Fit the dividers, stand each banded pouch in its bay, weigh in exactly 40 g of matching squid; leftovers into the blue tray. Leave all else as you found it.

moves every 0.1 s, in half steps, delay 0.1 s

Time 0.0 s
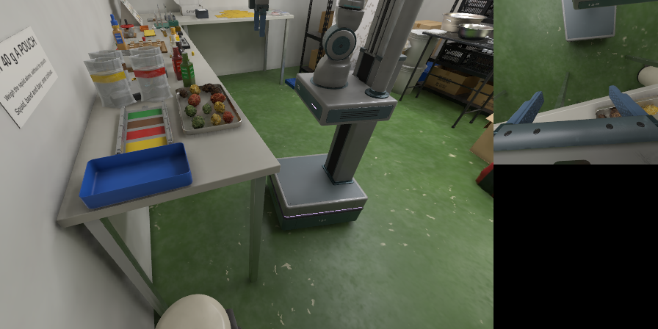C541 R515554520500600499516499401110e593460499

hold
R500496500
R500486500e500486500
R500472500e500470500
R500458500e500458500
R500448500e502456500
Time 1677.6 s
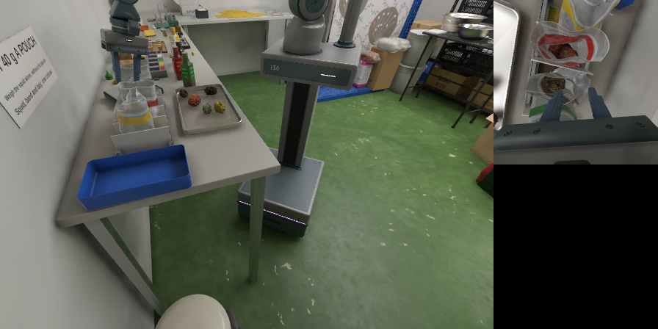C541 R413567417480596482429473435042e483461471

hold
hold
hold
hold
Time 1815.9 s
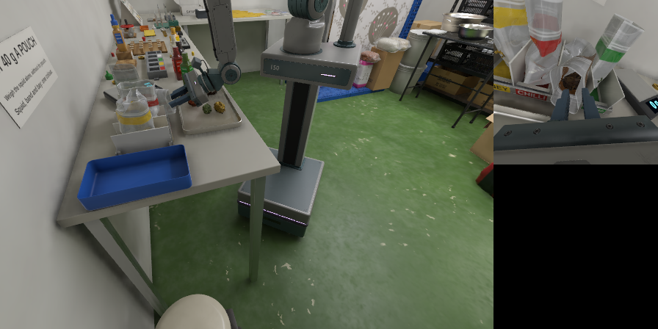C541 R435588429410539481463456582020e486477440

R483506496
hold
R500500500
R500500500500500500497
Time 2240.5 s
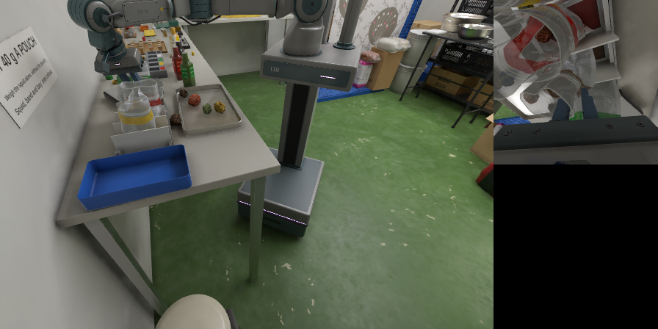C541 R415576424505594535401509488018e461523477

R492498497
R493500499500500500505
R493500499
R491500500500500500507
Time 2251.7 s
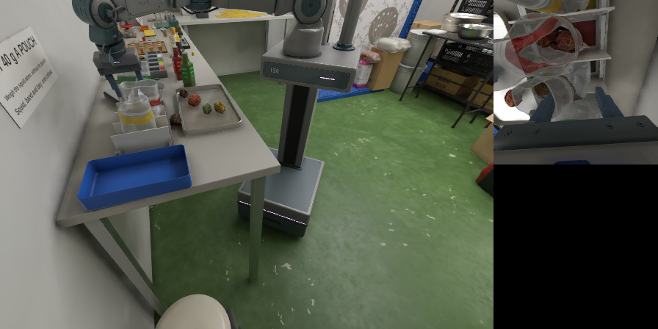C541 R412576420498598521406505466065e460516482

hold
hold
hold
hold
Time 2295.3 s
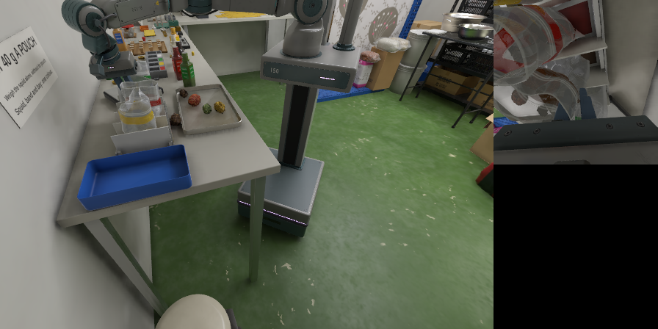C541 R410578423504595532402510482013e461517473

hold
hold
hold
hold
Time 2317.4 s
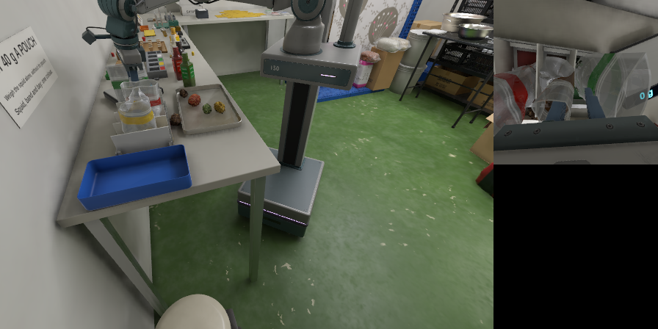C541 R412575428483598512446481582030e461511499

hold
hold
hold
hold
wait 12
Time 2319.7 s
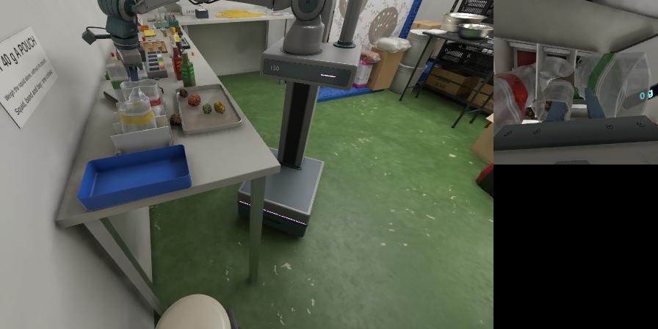C541 R412575428483598512446481582028e461511499

R506500493500500500497
R506502493
R506502493500500500497
R506502493
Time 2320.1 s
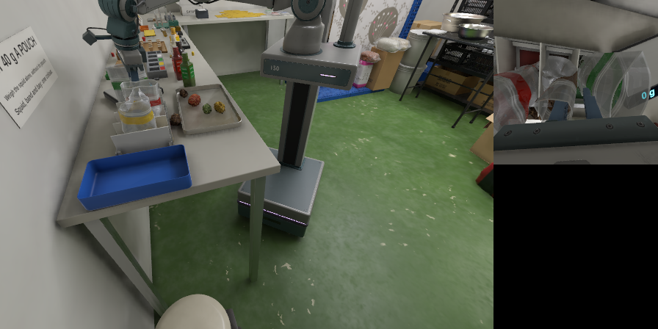C541 R413575427483598512446481582024e461510499

R506502493500500500497
R504502494
R502500495500500500497
hold
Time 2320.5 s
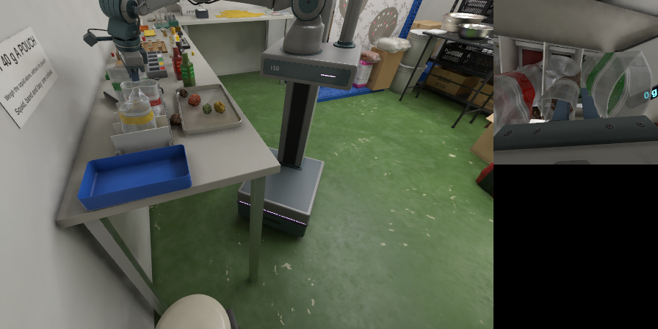C541 R414576425483598512446481582018e461511498

R500500500500500500497
hold
R500500500500500500497
hold
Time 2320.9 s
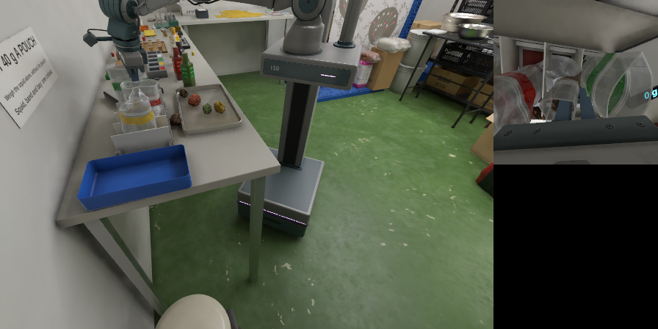C541 R414576425483598512446481582008e461511498

R500500500500500500497
R500500500
hold
R502500499500500500497
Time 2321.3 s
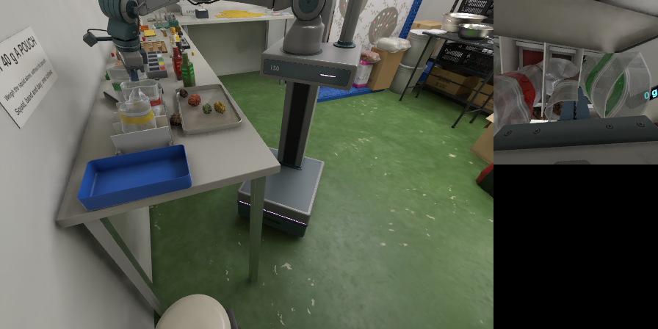C541 R414576425483598512446481582002e461511497

hold
hold
hold
hold
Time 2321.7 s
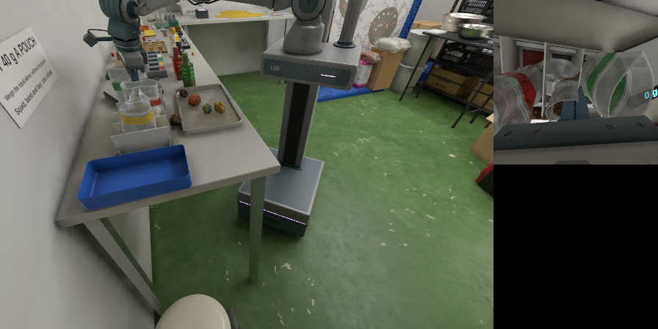C541 R414576425483598512446481582000e461511497

hold
hold
hold
hold
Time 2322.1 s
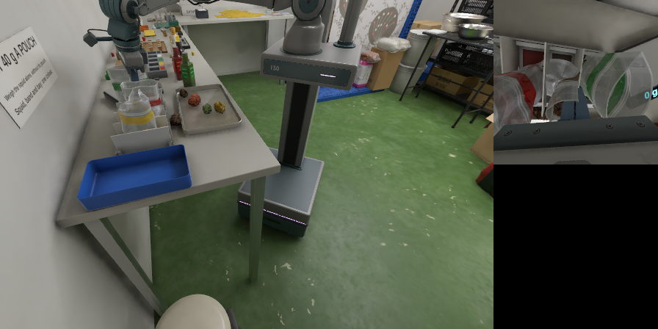C541 R414576425483598512446481582000e461511497

hold
hold
hold
hold
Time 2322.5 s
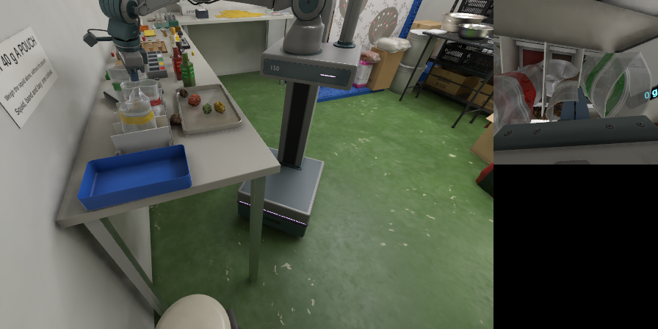C541 R414576425483598512446481582000e461511497

hold
hold
hold
hold
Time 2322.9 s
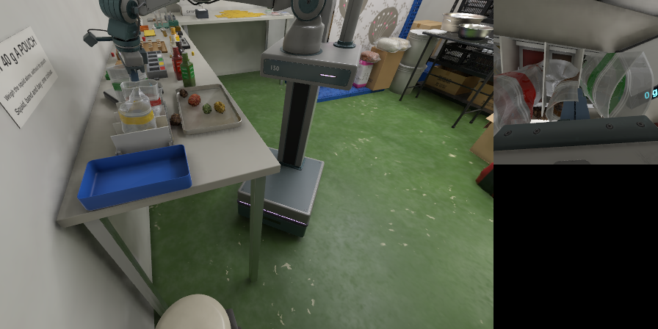C541 R414576425483598512446481582000e461511497

hold
hold
hold
hold
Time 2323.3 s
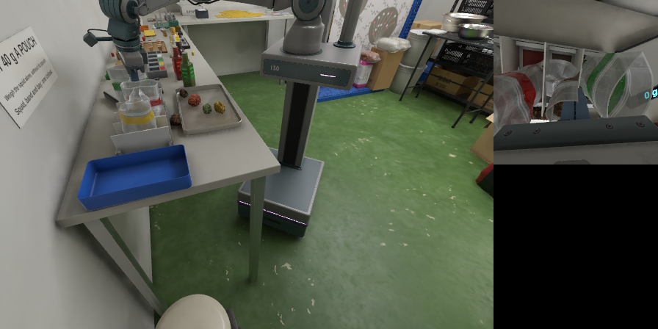C541 R414576425483598512446481582000e461511497

hold
hold
hold
hold
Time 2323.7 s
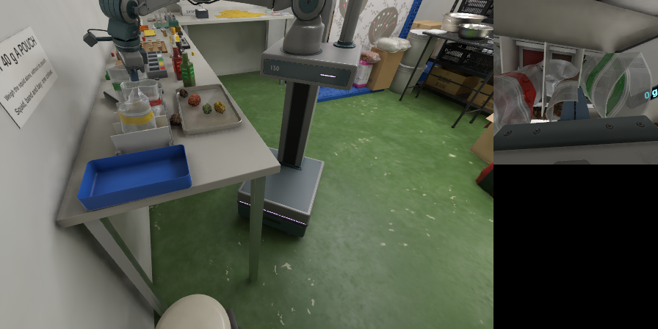C541 R414576425483598512446481582000e461511497

hold
hold
hold
hold
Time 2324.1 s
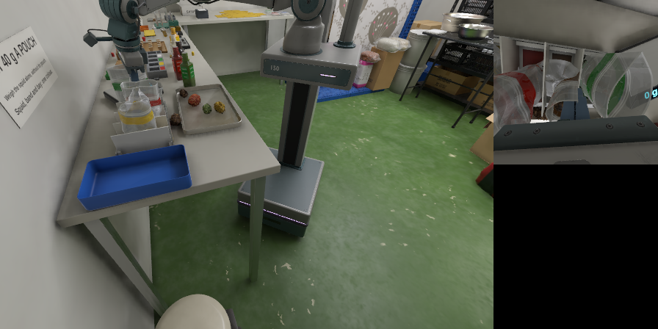C541 R414576425483598512446481582000e461511497

hold
hold
hold
hold
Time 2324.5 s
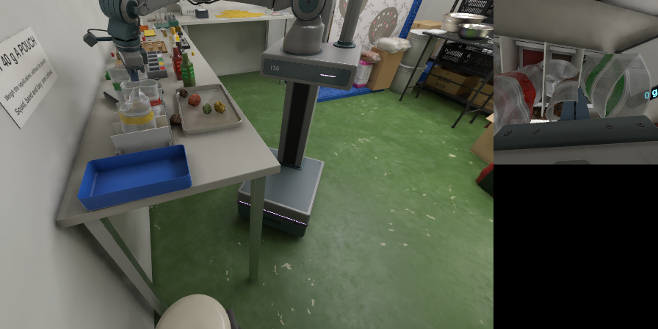C541 R414576425483598512446481582000e461511497

hold
hold
hold
hold
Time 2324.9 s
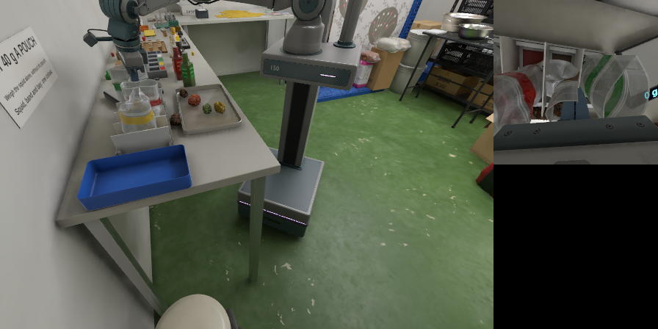C541 R414576425483598512446481582000e461511497

hold
hold
hold
hold
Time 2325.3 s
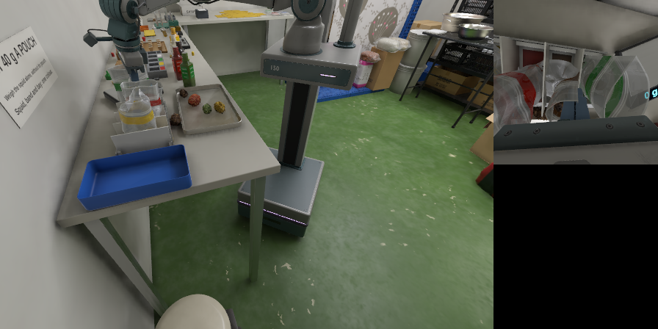C541 R414576425483598512446481582000e461511497

hold
hold
hold
hold
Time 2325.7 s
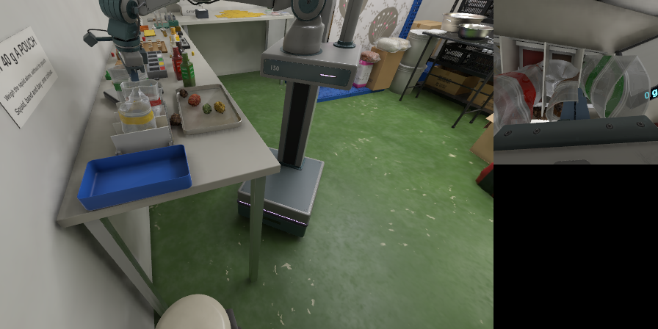C541 R414576425483598512446481582000e461511497

hold
hold
hold
hold
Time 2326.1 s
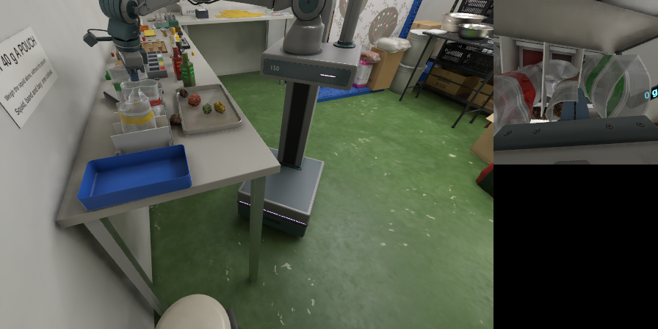C541 R414576425483598512446481582000e461511497

R500484500503500492500
R497472499506502484500
R499466498506504480500
R500474500507506482500
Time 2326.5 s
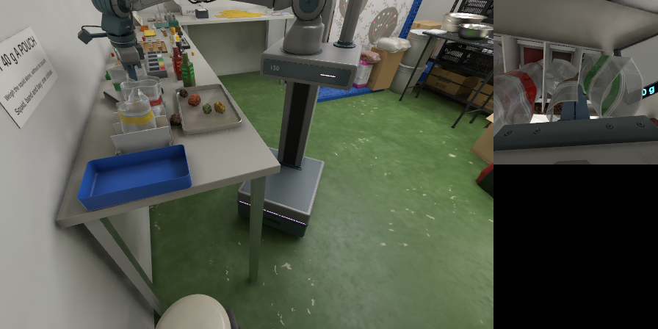C541 R413572425490598515445482582000e461509495

R500482500506506489500
hold
hold
R501500502
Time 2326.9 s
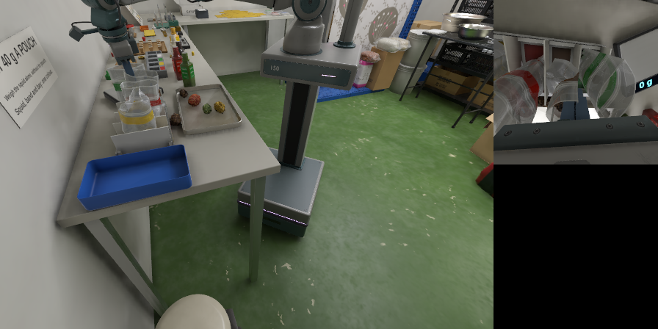C541 R413569424497598518446483583000e461508489

hold
hold
hold
hold
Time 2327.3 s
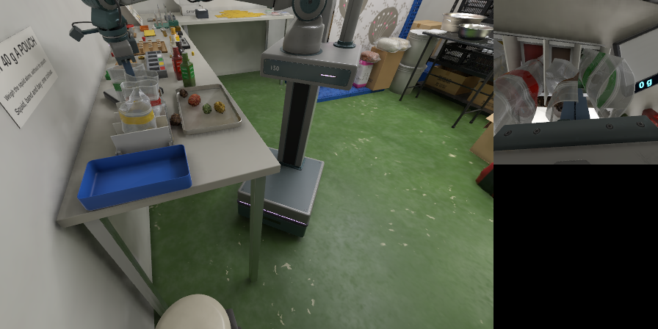C541 R413569425497598518446483583000e461508490

hold
hold
R500500500499500498500
hold
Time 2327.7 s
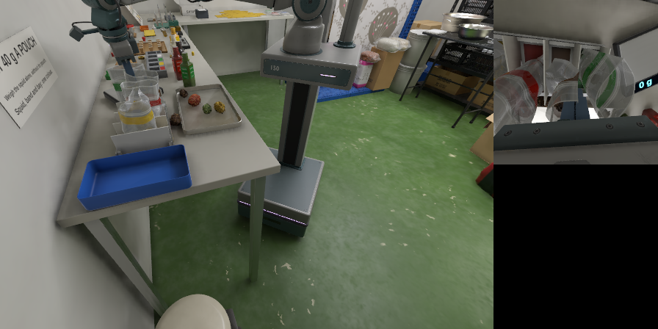C541 R413569425497598518446483583000e461508490

hold
hold
hold
hold
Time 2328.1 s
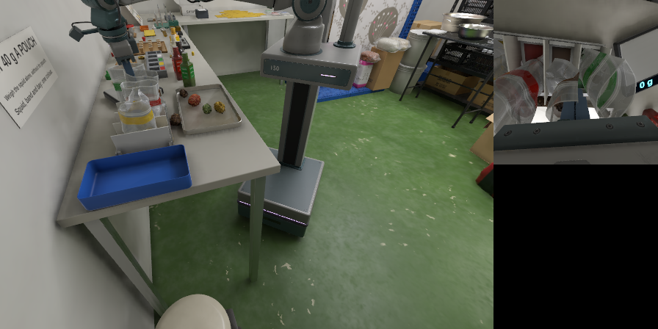C541 R413569425498598518446484583000e461508489

hold
hold
hold
hold
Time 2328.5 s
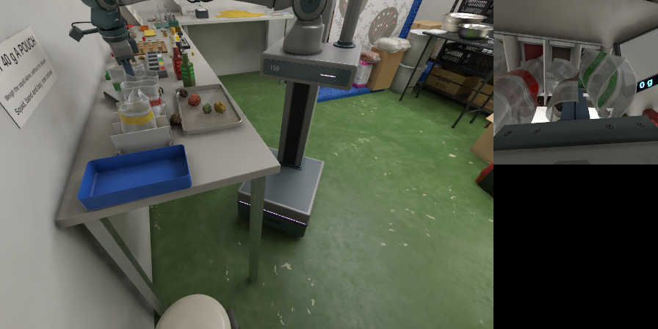C541 R413569425498598518446484583000e461508489

hold
hold
hold
hold
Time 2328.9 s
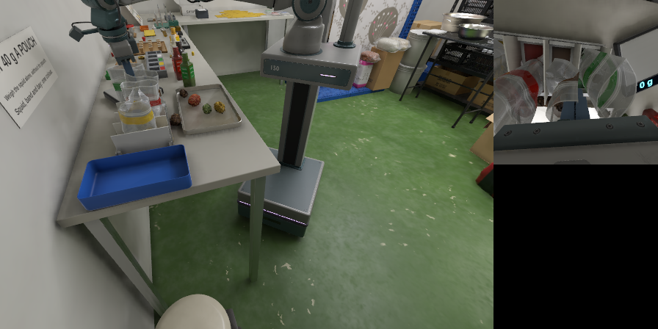C541 R413569425498598518446484583000e461508489

hold
hold
hold
hold
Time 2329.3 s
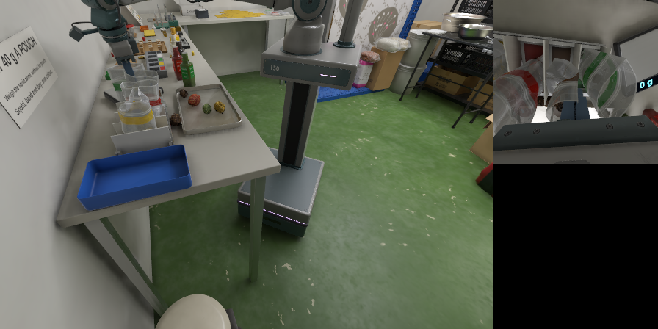C541 R413569425498598518446484583000e461508489

hold
hold
hold
hold
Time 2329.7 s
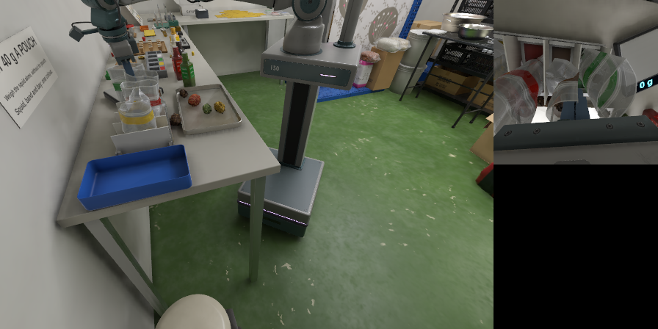C541 R413569425498598518446484583000e461508489

hold
hold
hold
hold
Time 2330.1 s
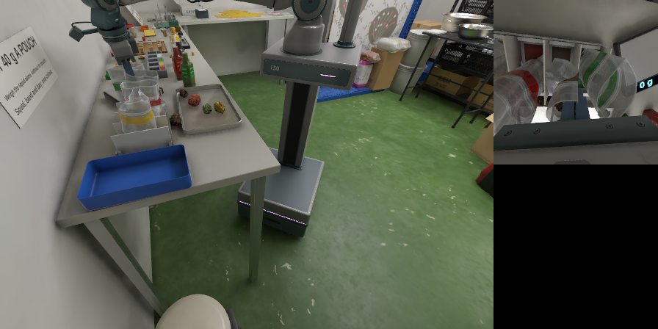C541 R413569425498598518446484583000e461508489

hold
hold
hold
hold
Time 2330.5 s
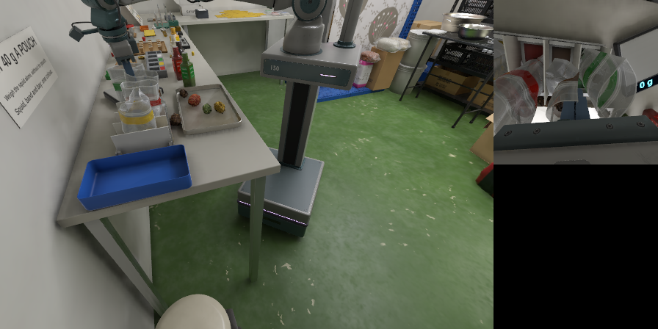C541 R413569425498598518446484583000e461508489

hold
hold
hold
hold
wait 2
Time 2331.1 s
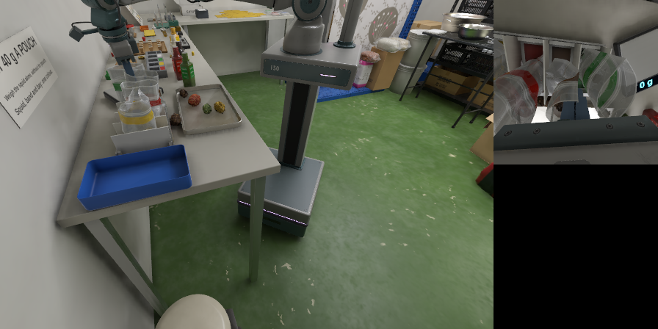C541 R413569425498598518446484583000e461508489

hold
hold
hold
hold
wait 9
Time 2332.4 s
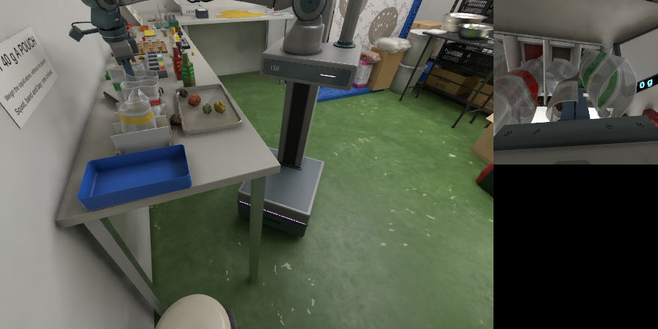C541 R413569425498598518446484583000e461508489

hold
hold
hold
hold
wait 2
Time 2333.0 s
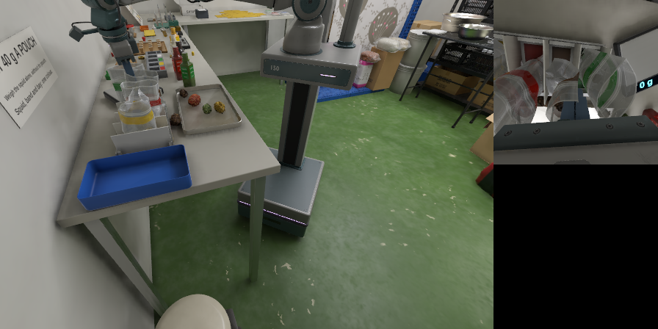C541 R413569425498598518446484583000e461508489

hold
hold
hold
hold
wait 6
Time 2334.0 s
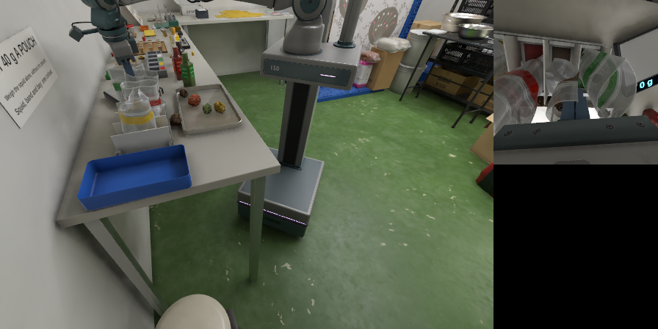C541 R413569425498598518446484583000e461508489

hold
hold
hold
hold
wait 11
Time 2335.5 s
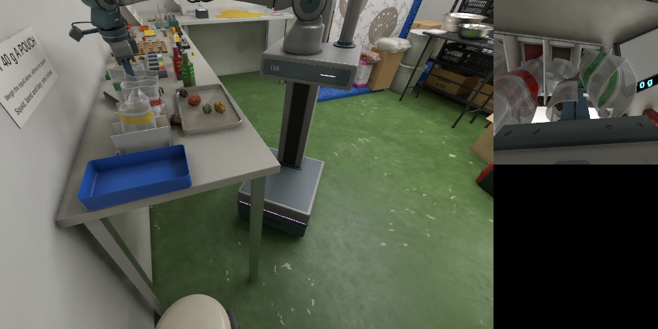C541 R413569425498598518446484583000e461508489

hold
hold
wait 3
R513504510497492499500
R522510516497486497500
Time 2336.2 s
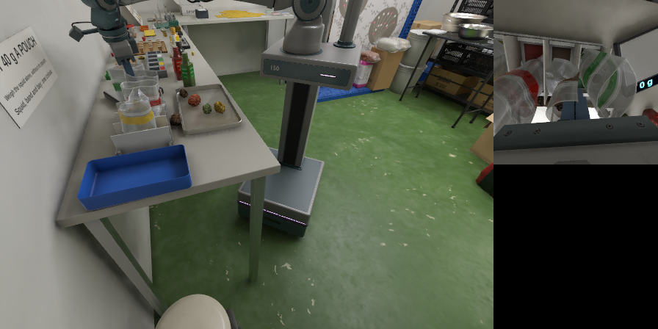C541 R413569425498598518446484583000e461508489

R521520517e501514532
R509526507499496498500e499518513
R503522501e497518503
Re500502500
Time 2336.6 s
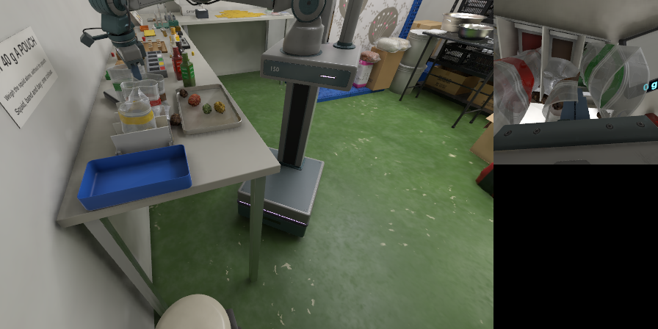C541 R417573427498599516441486579000e461511495

hold
hold
hold
hold
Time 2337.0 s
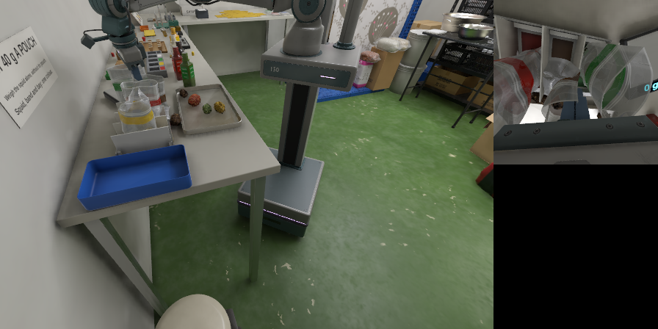C541 R417574427498599516441486579000e461511495

hold
hold
hold
hold
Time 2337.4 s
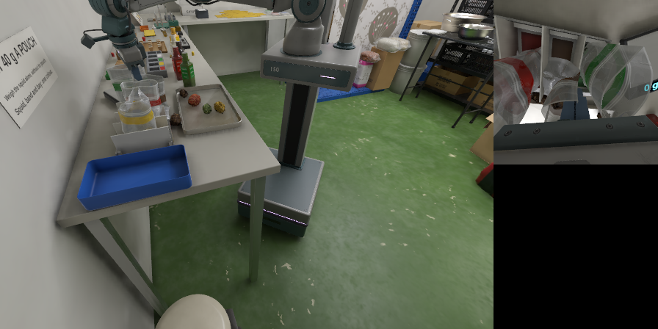C541 R417574427498599516441486579000e461511495

hold
hold
hold
hold
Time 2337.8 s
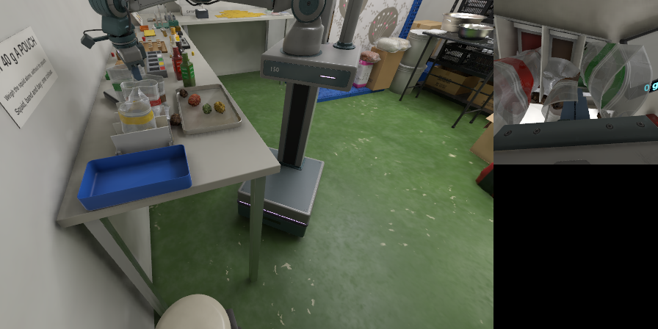C541 R417574427498599516441486579000e461511495

hold
hold
hold
hold
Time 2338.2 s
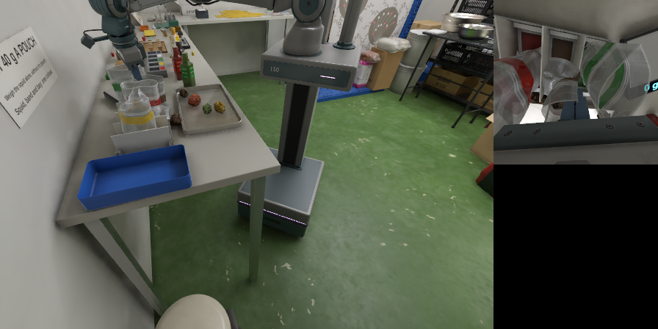C541 R417574427498599516441486579000e461511495

hold
hold
hold
hold
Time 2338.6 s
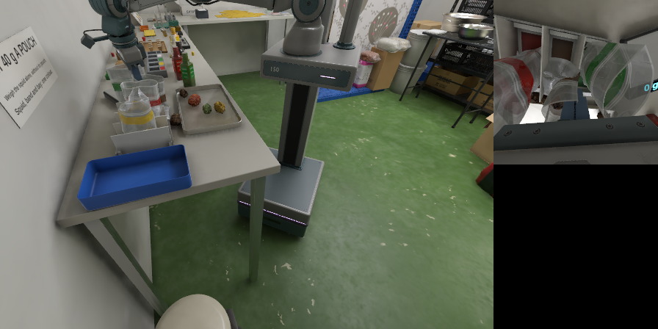C541 R417574427498599516441486579000e461511495

hold
hold
hold
hold
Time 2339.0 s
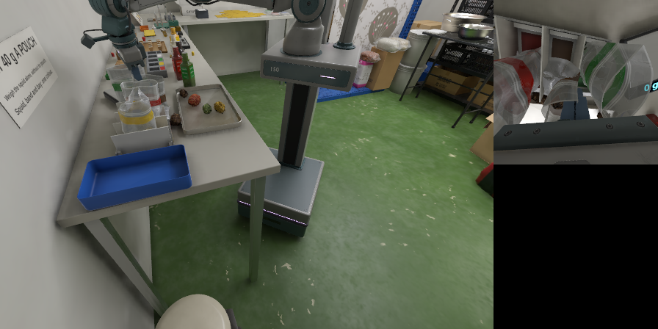C541 R417574427498599516441486579000e461511495

hold
hold
hold
hold
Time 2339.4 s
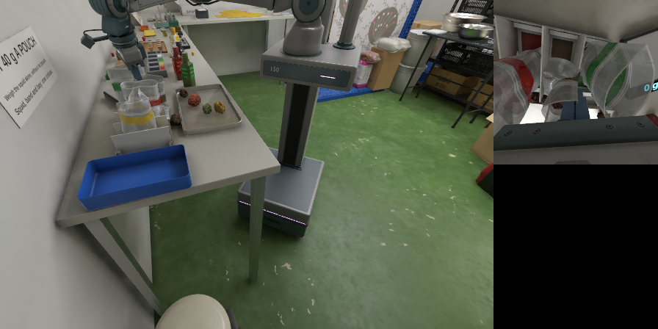C541 R417574427498599516441486579000e461511495

hold
hold
hold
hold
